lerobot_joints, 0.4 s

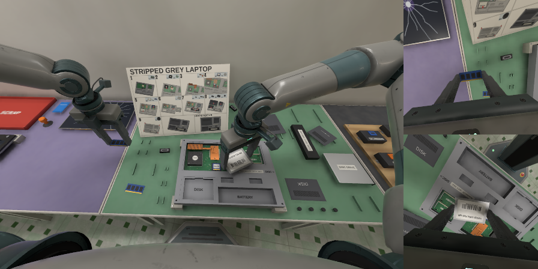R joints 101 31 -104 138 -89 80 78, 393 -117 86, -1 -4 -100, -46 89 -4, 99. L joints -42 129 28 131 100 -57 60, 448 329 104, -1 0 -100, -1 -100 0, 66. Torso joints 621. Base. Camera 130 3 558, 62 2 -78, 3 -100 0
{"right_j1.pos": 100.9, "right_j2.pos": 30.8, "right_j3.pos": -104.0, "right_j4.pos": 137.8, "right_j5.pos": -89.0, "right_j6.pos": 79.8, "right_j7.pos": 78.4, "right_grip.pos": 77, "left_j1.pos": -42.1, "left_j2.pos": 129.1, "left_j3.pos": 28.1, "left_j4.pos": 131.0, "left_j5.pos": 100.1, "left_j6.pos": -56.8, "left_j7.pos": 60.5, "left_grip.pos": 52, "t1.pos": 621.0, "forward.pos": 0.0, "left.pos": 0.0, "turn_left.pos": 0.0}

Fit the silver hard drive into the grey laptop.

{"right_j1.pos": 99.5, "right_j2.pos": 10.2, "right_j3.pos": -100.2, "right_j4.pos": 138.8, "right_j5.pos": -88.4, "right_j6.pos": 78.8, "right_j7.pos": 120.9, "right_grip.pos": 68, "left_j1.pos": -42.2, "left_j2.pos": 129.0, "left_j3.pos": 28.0, "left_j4.pos": 131.0, "left_j5.pos": 99.9, "left_j6.pos": -56.7, "left_j7.pos": 60.5, "left_grip.pos": 43, "t1.pos": 622.4, "forward.pos": 0.0, "left.pos": 0.0, "turn_left.pos": 0.0}
